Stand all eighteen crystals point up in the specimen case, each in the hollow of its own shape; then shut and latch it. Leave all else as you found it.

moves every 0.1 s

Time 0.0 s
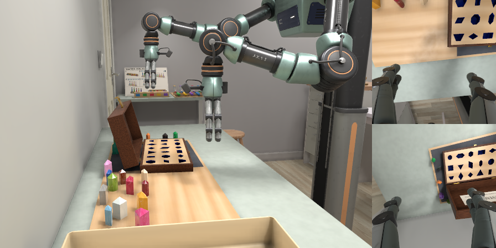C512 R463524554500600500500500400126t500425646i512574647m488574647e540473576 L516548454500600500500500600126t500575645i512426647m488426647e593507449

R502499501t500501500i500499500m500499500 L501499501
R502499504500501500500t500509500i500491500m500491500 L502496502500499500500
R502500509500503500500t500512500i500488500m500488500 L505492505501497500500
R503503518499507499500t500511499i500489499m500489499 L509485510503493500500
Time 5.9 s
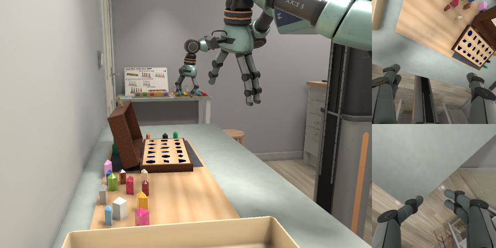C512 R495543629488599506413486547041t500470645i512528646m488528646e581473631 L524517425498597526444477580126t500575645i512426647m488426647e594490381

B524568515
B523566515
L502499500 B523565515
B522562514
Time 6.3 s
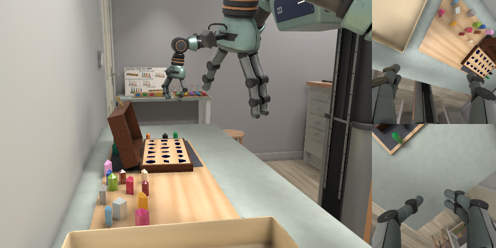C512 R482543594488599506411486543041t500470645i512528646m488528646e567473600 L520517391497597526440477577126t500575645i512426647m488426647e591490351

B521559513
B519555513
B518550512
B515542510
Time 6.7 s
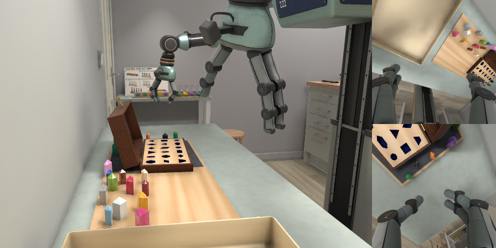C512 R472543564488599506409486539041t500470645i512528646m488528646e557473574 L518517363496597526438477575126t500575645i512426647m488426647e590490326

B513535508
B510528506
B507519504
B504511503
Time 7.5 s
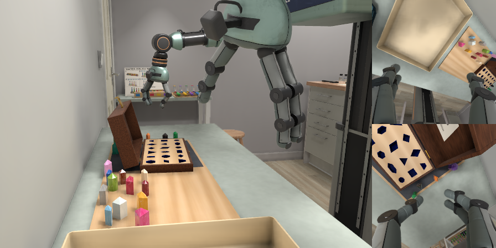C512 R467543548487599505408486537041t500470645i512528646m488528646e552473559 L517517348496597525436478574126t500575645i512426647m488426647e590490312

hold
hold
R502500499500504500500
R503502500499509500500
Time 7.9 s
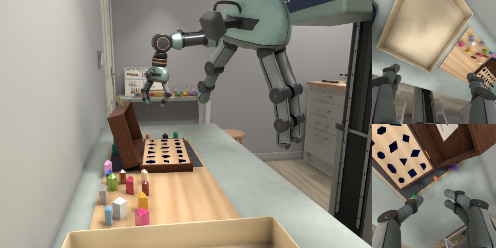C512 R467543548488599505408486538041t500470645i512528646m488528646e552473559 L517517348496597526436478573126t500575645i512426647m488426647e590490312

R503504500498514501500
R503506499498518501500
R504506499499519501500
R504505499499519500500
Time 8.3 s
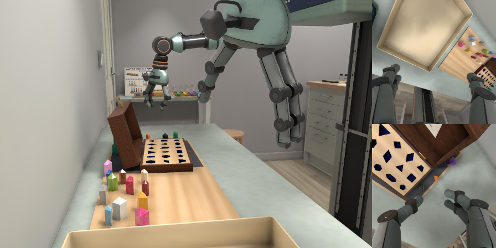C512 R468546548488599506421487560041t500470645i512528646m488528646e552475557 L517517348496597525436478573126t500575645i512426647m488426647e590490312

R504506499498519500500
R503506499498520501500
R504506499499520501500
R504506499499519501500
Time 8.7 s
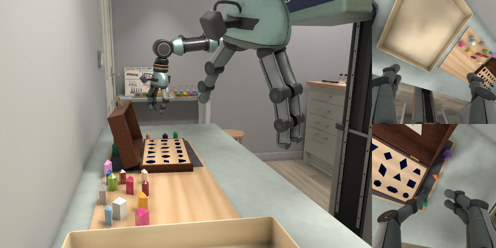C512 R469548547489599507439488578041t500470645i512528646m488528646e553478556 L517517348496597526436478573126t500575645i512426647m488426647e590490312

R504506499499519501500
R504506499499519501500
R504506499498519501500
R504506499498519501500
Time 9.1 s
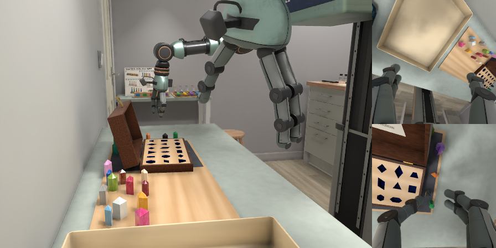C512 R470552547490599508464489593041t500470645i512528646m488528646e554480554 L517517348496597526436478573126t500575645i512426647m488426647e590490312

R503505499499519501500
R503506499499519501500
R503506499499519501500
R504506499499519501500
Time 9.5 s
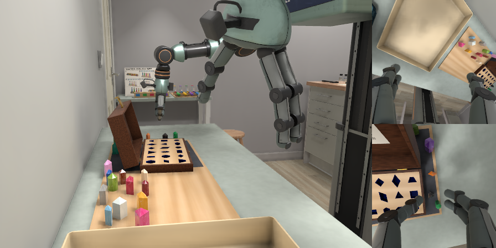C512 R471555547491599509495491599041t500470645i512528646m488528646e554483553 L517517348496597526436478573126t500575645i512426647m488426647e590490312

R504505499499520502500
R504506499499519502500
R504506499499519501500
R504506499499519501500
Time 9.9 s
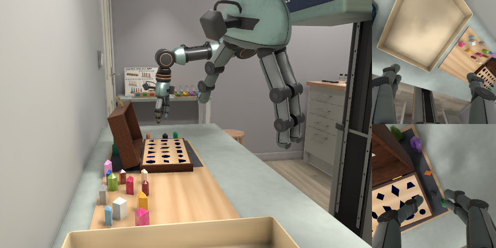C512 R472558546492599510524493597041t500470645i512528646m488528646e555485551 L517517348496597526436478573126t500575645i512426647m488426647e590490312

R503505499499519502500
R503506499499519502500
R504506499499519501500
R504506499499519501500
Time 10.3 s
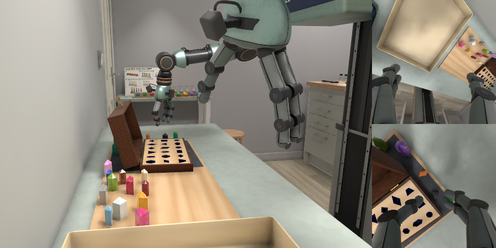C512 R473561546493599510550495587041t500470645i512528646m488528646e555487550 L517517348496597526436478573126t500575645i512426647m488426647e590490312

R503506499499519502500
R503506499500519502500
R504506499500520502500
R504506499499519502500
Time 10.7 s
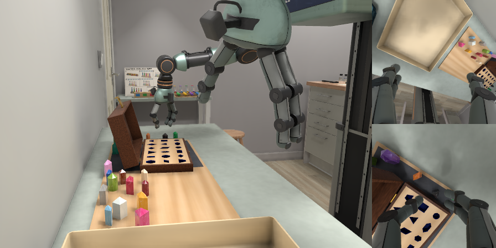C512 R474564546493599512573497569041t500470645i512528646m488528646e556489548 L517517348496597526436478573126t500575645i512426647m488426647e590490312

R504506499499519502500
R503506500499519501500
R503505500500516501500
R502503499500512501500
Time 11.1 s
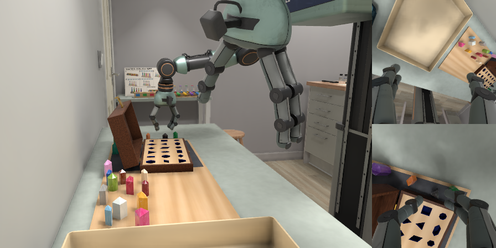C512 R476567546494599512588499547041t500470645i512528646m488528646e556491546 L517517348496597526436478573126t500575645i512426647m488426647e590490312

R502501499500506501500
hold
hold
hold
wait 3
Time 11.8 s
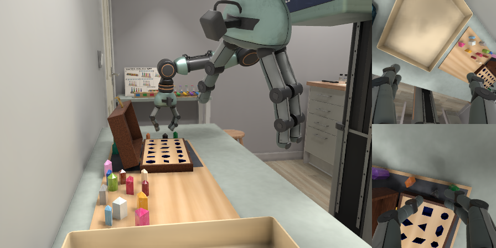C512 R476567545494599513591500542041t500470645i512528646m488528646e556492546 L517517348496597526436478573126t500575645i512426647m488426647e590490312

R500499501
hold
R501499500
hold
Rt500504500i500496500m500496500
R501502500t500505500
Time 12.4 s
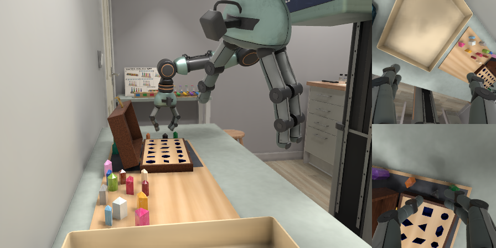C512 R476567546494599513590500543040t500471645i512527646m488527646e556492546 L517517348496597526436478573126t500575645i512426647m488426647e590490312

R501507500500499500500t500505500i500495500m500495500
R501514500t500505500i500495500m500495500
R501518500500499500500t500505500i500496500m500496500
R501516499t500505500i500496500m500496500
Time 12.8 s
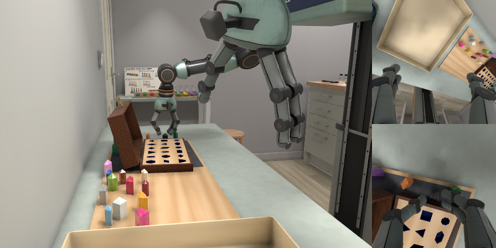C512 R476573546494599512590500544027t500477645i512522646m488522646e556495542 L517517348496597526436478573126t500575645i512426647m488426647e590490312

R501510499t500505500i500496500m500496500
R501504500t500505500i500496500m500496500
R501501500t500505500i500496500m500496500
Rt500505500i500496500m500496500
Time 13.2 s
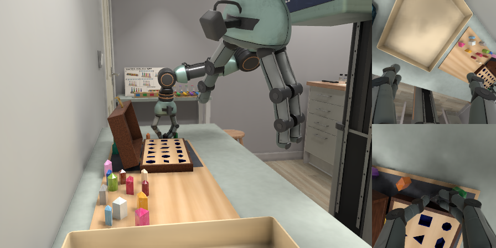C512 R476576546494599512590500544017t500483645i512517646m488517646e556496541 L517517348496597526436478573126t500575645i512426647m488426647e590490312

R501499500t500499500i500500501m500495500
Rt500503498i500498499m500498499
Rt500507497i500495498m500496498
Rt500511496i500493497m500495497
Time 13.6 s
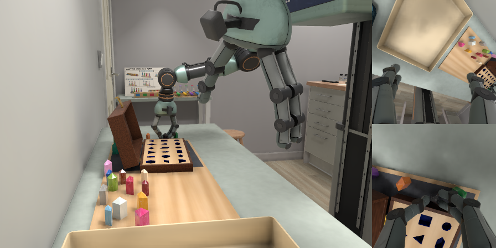C512 R476576546494599512590500544015t500484645i512517646m488516646e556496541 L517517348496597526436478573126t500575645i512426647m488426647e590490312

R501498500m500494498
R501493500500499501500
R501487499500498501500i500493498m500493498
R502481498500495500500
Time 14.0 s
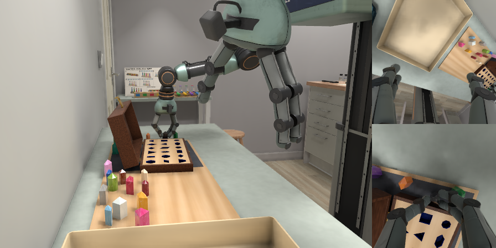C512 R476573545493599512589500545014t500485645i512517646m488516646e557495542 L517517348496597526436478573126t500575645i512426647m488426647e590490312

R502478495499491499500
R501482493499486498500
R501488491499483498500
R502493490499482499500
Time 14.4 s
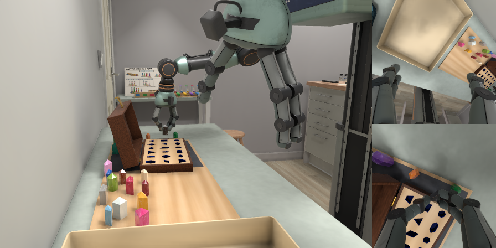C512 R476567543493599510581499558014t500485645i512517646m488516646e557491546 L517517348496597526436478573126t500575645i512426647m488426647e590490312

R502496491499481499500
R502497490499480499500
R502498490499481499500
R502498490499481499500
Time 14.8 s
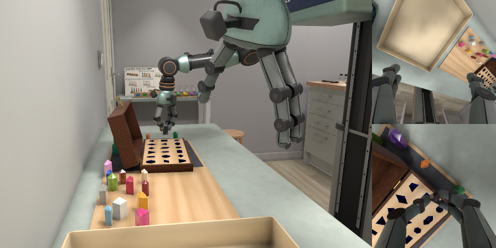C512 R476565539493599507562499579014t500485645i512517646m488516646e558491546 L517517348496597526436478573126t500575645i512426647m488426647e590490312

R502499490499481500500
R502499490499480500500
R502499490499481500500
R502499490499481500500
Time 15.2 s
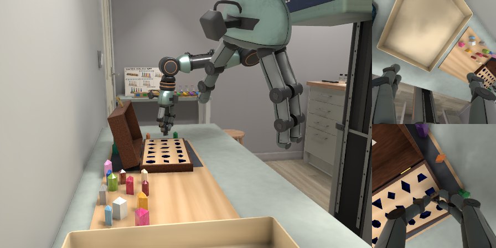C512 R477565535492600504537500593014t500485645i512517646m488516646e559492546 L517517348496597526436478573126t500575645i512426647m488426647e590490312

R502499491499481500500
R502499491500481500500
R502499490500481501500
R502499490499481501500
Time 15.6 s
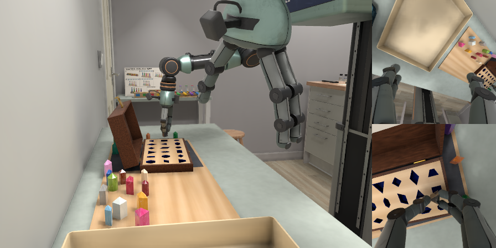C512 R477565530491600500505500600014t500485645i512517646m488516646e560493545 L517517348496597526436478573126t500575645i512426647m488426647e590490312

R502499490499481501500
R502499490499480501500
R502500490500481501500
R502500490500481501500
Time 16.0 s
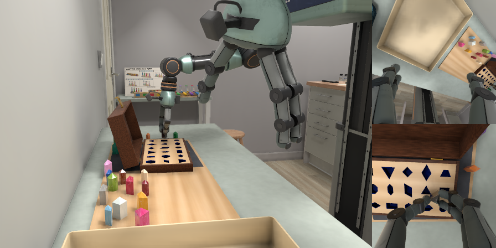C512 R478565525490599496477501597014t500485645i512517646m488516646e560494544 L517517348496597526436478573126t500575645i512426647m488426647e590490312

R501500490500481502500
R502501491499481502500
R502502491499482502500
R502501492500484502500
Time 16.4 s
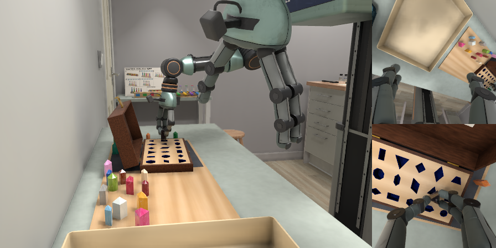C512 R478566521489599493451501587014t500485645i512517646m488516646e561495543 L517517348496597526436478573126t500575645i512426647m488426647e590490312

R501501495500489501500
R501500497500494500500
hold
hold
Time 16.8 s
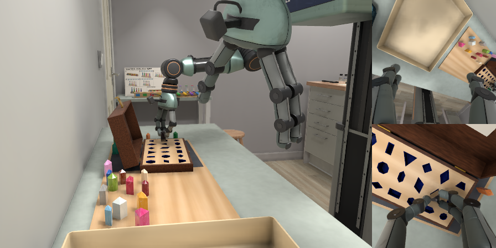C512 R478566520489599492442500581014t500485645i512517646m488516646e561496542 L517517348496597526436478573126t500575645i512426647m488426647e590490312

hold
R502503501501499501500
R503507501502498502500
R503509500
R502509500501499500500
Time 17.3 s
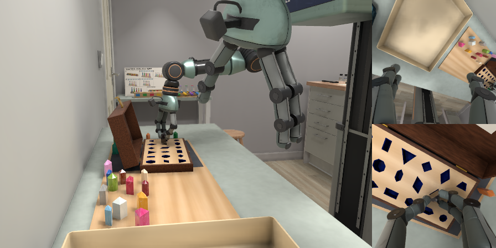C512 R479569520488599493440498580014t500485645i512517646m488516646e562497540 L517517348496597526436478573126t500575645i512426647m488426647e590490312

R501509500
R500508500
R500504501
R501501500
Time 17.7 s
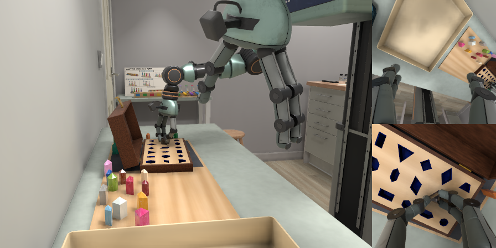C512 R478573520488599494440498580014t500485645i512517646m488516646e562499538 L517517348496597526436478573126t500575645i512426647m488426647e590490312

hold
hold
Rt500506498i500495498m500495498
R501500500t500502499i500498499m500498499
Rt500499500i500501500m500501500
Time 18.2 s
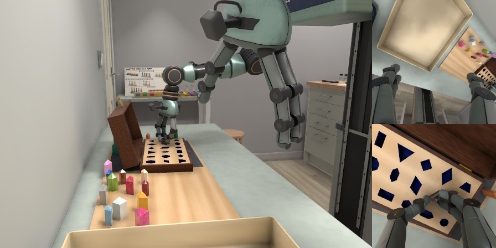C512 R479573520488599494440498580015t500485645i512517646m488516646e562500538 L517517348496597526436478573126t500575645i512426647m488426647e590490312

R500498501t500498500i500502500m500502500
R500492501t500497500i500503500m500503500
R500486501t500496500i500504500m500504500
R500480503501499500500t500492500i500506500m500507500
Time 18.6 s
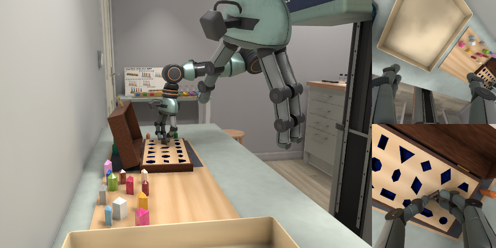C512 R478571520488599494440498580020t500482645i512519646m488519646e562498539 L517517348496597526436478573126t500575645i512426647m488426647e590490312

R497478507502496501500t500493500
R492483515503492501500t500495500i500504500
R487490523504488501500
R482495530505484501500
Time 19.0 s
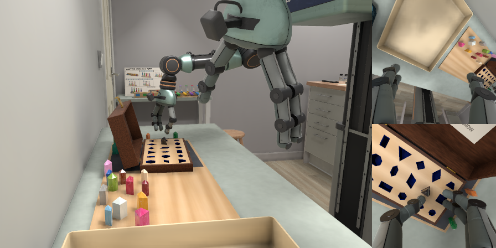C512 R475563526487599497431494573034t500474645i512525647m488525646e559493545 L517517348496597526436478573126t500575645i512426647m488426647e590490312

R479498533506482501500
R477498535507481500500
R477499533507482500500
R479501528506484500500
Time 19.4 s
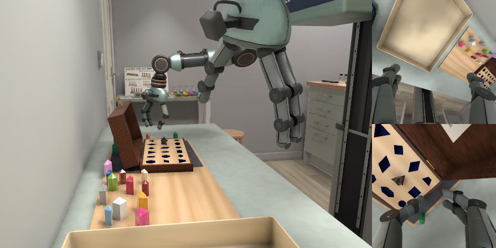C512 R465563541488599502415488551034t500474645i512525647m488525646e551492544 L517517348496597526436478573126t500575645i512426647m488426647e590490312

R483505522505487501500
R489508514503491501500
R495509508502495500500
R499505503
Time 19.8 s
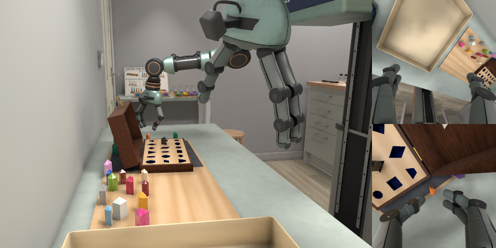C512 R459566548487599505408486538034t500474645i512525647m488525646e545494541 L517517348496597526436478573126t500575645i512426647m488426647e590490312

hold
hold
R501503499t500504500i500496500m500497500
R501508499i500495500m500496500
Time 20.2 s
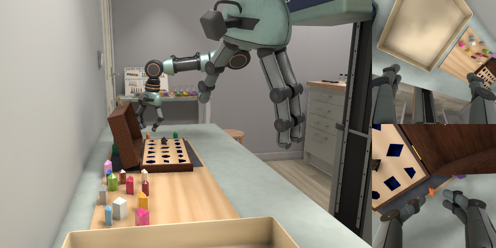C512 R459568547487599505408486537031t500476645i512524647m488524646e545494540 L517517348496597526436478573126t500575645i512426647m488426647e590490312

R501515500t500505500i500495500m500496500
R501519500t500504500i500495500m500496500
R501517500t500504500i500495500m500496500
R501511500t500504500i500495500m500496500
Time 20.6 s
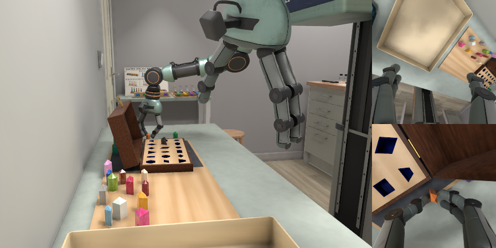C512 R459575548487599505408486538020t500481645i512518647m488519646e544497536 L517517348496597526436478573126t500575645i512426647m488426647e590490312

R501505500t500504500i500495500m500496500
Rt500504500i500495500m500496500
Rt500504500i500495500m500496500
Rt500504500i500495500m500496500
